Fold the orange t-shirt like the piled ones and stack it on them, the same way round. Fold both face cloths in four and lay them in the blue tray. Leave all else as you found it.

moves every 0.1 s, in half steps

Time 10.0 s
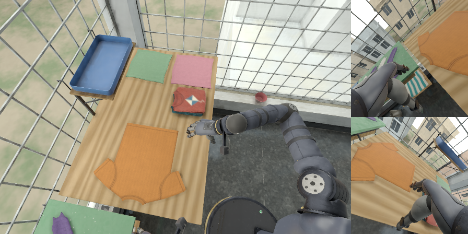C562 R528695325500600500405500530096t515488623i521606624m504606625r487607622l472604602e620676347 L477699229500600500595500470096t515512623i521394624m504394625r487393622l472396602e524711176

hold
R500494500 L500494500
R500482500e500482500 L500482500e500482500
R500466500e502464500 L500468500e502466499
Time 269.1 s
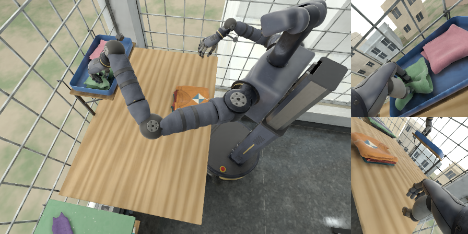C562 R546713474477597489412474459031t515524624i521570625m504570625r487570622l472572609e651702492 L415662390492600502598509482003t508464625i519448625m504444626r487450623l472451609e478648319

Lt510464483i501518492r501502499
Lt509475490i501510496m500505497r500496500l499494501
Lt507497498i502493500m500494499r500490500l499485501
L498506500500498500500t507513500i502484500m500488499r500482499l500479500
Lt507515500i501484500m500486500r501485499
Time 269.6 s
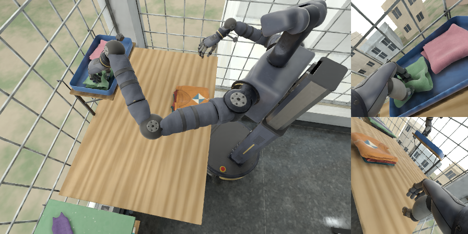C562 R546713474477597489412474459031t515524624i521570625m504570625r487570622l472572609e651702492 L415663390491600502598509483017t513469624i520438625m504436624r487438622l471434610e478648319

L498504501t505516500i501483499m500487500r502488498
Lt502508500i501487500m500491501r502487499l501495500
Lt500501500i501491499m500494500r501489499l501497500
Lt499498500
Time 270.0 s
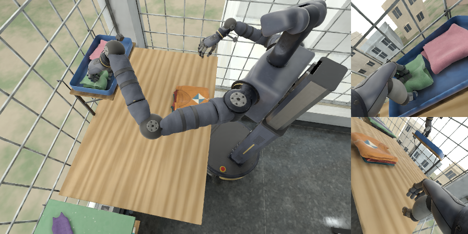C562 R546713474477597489412474459031t515524624i521570625m504570625r487570622l472572609e651702492 L415663390491600501598509483040t516480624i521424624m504425625r489424620l473427610e478648319

L500500500i500498500m500499500r499499501
Li500500501m500500501r499504501
Li500501501m500501501r499505501
L500498500i500502501m500502501r499504500
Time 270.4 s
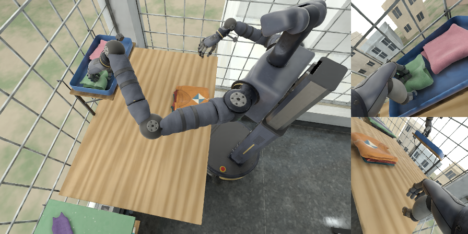C562 R546713474477597489412474459031t515524624i521570625m504570625r487570622l472572609e651702492 L415663390491600501598509483038t515478624i521424625m504425625r488426621l473426609e478648319

Li500502501m500503500r500503500
L500496500i500503501m500503500r500503500
L500494500m500503500r500501500
L500490500500500502500i500503500
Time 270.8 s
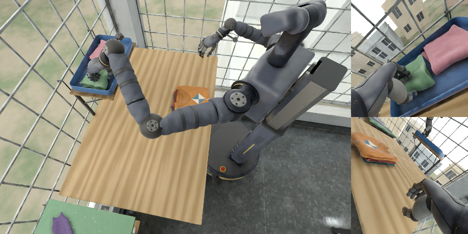C562 R546713474477597489412474459031t515524624i521570625m504570625r487570622l472572609e651702492 L415662390491600501598509483035t515478624i521427626m504428626r488429621l473426609e478648320

L500486500501500504500
L502482500501500504500
L504480499501500504500
L506476500502502507500
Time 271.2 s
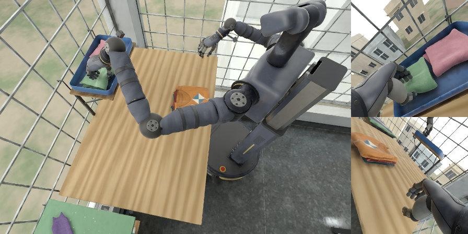C562 R546713474477597489412474459031t515524624i521570625m504570625r487570622l472572609e651702492 L415658390488599502598512483034t515478624i521429626m504429626r487428621l473426609e478647320

L507472498502500509500
L509470498501500511500e505486489
L511470499501500511500e505486489
L509472498502500509500e504492491
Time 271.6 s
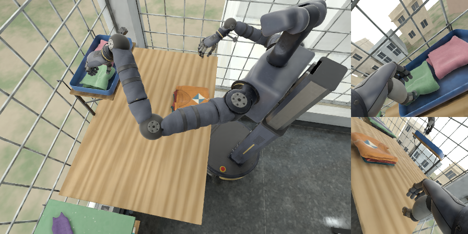C562 R546713474477597489412474459031t515524624i521570625m504570625r487570622l472572609e651702492 L417651390480598503596520483034t515478624i521429626m504429626r487428621l473426609e479645318

L509476498502500507500e500500498
L507480498500500506500e500500498
hold
hold
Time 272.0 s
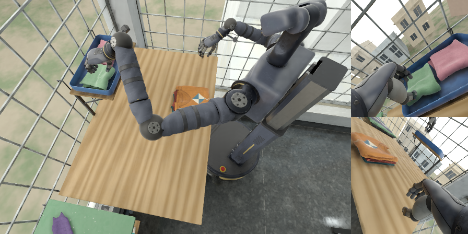C562 R546713474477597489412474459031t515524624i521570625m504570625r487570622l472572609e651702492 L418648390477597504596524483034t515478624i521429626m504429626r487428621l473426609e479645317

L500500500
hold
Rt500495500i500505500m500505500r500505500l500506500 L502498500t500504501i500496500m500496500r500496500l500496500
Rt500487500i500513500m500513500r500512500l500513500 L509494496501500502500t500512501i500487500m500487500r500487500l500488500
R500498500t500479500i500521500m500517500r500520500l500520499 L517490492t500520500i500480499m500483500r500484501l500484499
Rt500474500i500525500m500523500r501519501l500522496 L521488489t500525500i500475500m500477500r500478500l500481496
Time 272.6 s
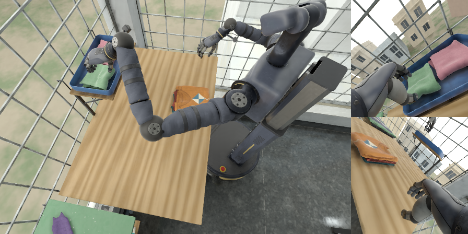C562 R546713474477597489412474459054t515513624i521582625m504581625r487581622l472585609e651702492 L419647389476597504595525483055t515488625i521417626m504418626r487417622l473415610e480645316

R502496500t500475499i500523499m500523500r500525500l500519493 L524484486500500502500t500524498i500477498m500477500r500478500l500484495
R502496500m500519500r500518499l500512494 L529484483m500482499l500488495
R500494500i500507499 L532484481501500502500l500492496
R500494498 L535484478r500496500l499495497
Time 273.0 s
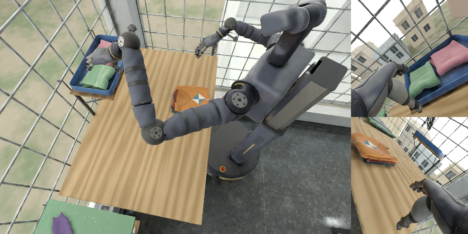C562 R546712474477597489412474459096t515488623i521605624m504605626r487606622l473601604e651701492 L426644386474596505595527483096t515511623i521395624m504395625r487396622l472398604e481645312

R500496498 L536486474500500502500m500499500
R500496500 L538492473
R500494500 L538496473l501500500
R500494500 L537498468l501501501
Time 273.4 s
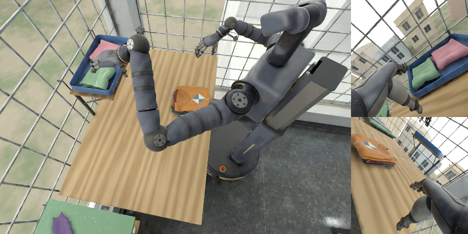C562 R546711474477597489412474459096t515488623i521606624m504606626r487606621l473601604e650701492 L434642380473596504595528483096t515512623i521394624m504394625r487393622l472395602e484645306

R500494500 L536500466
R500494500 L537502462500502498500l499500500
R500494500 L537502462l500499500
R500494500 L535502459500504500500
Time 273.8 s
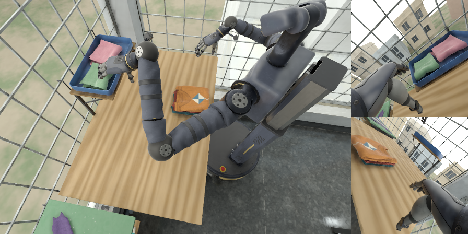C562 R546710474477597489412474459096t515488623i521606624m504606626r487606621l473601604e650701493 L441642372473596505595527483096t515512623i521394624m504394625r487393622l472397603e488647298

R500494500 L533504459
R500494498 L532506457500504498500
R500494500 L530506456499504498500
R502494500 L527508457499504498500
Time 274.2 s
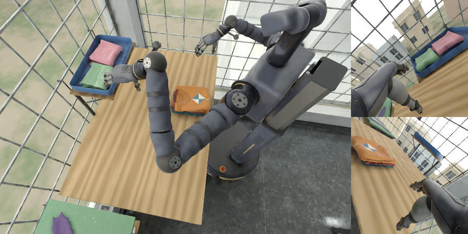C562 R546709474477597489412474459096t515488623i521606624m504606626r487606621l473601604e649700493 L448643363473596506594527480096t515512623i521394624m504394625r487393622l472396602e495649289

R502494500 L525510459500504498500
R500496500 L523510460
R500496500 L520510462500504500500
R500496500 L517512465498504500500e535514470
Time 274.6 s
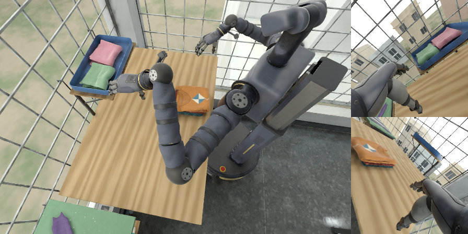C562 R546708474477597489412474459096t515488623i521606624m504606626r487606621l473601604e649700493 L454645354474596507594527477096t515512623i521394624m504394625r487393622l472395602e504652280

R500496500 L514512469499504498500e529516474
L511510474e526514480
R500498500 L509508480e524510486
R500498500 L505504487e514508493
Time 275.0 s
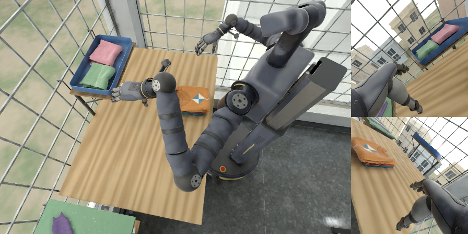C562 R546707474477597489412474459096t515488623i521606624m504606626r487606621l473601604e649700494 L456648348475597506593526475096t515512623i521394624m504394625r487393622l472395602e510655276

hold
hold
hold
hold
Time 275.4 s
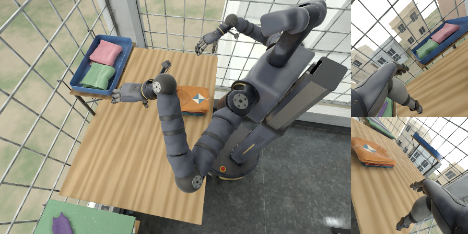C562 R546707474477597489412474459096t515488623i521606624m504606626r487606621l473601604e649700493 L456648347475597506593526475096t515512623i521394624m504394625r487393622l472395602e510655276

hold
hold
hold
hold
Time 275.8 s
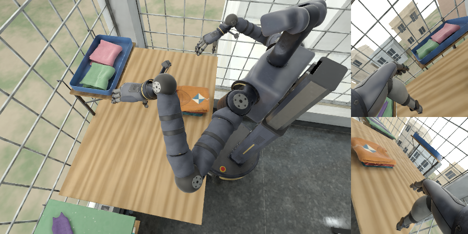C562 R546707474477597489412474459096t515488623i521606624m504606626r487606621l473601604e649700493 L456648347475597506593526475096t515512623i521394624m504394625r487393622l472395602e510655276

hold
hold
hold
hold
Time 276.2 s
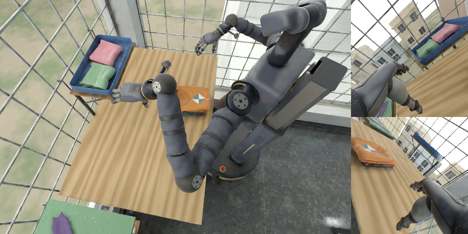C562 R546707474477597489412474459096t515488623i521606624m504606626r487606621l473601604e649700493 L456648347475597506593526475096t515512623i521394624m504394625r487393622l472395602e510655276

done
